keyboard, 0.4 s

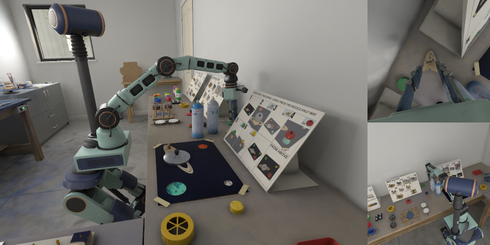R 277 354 1013, 11 99 -7, -56 0 -83, 46. Base. Camera 1256, -1 34 94, 100 3 0

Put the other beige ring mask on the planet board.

> d1 f25 s5
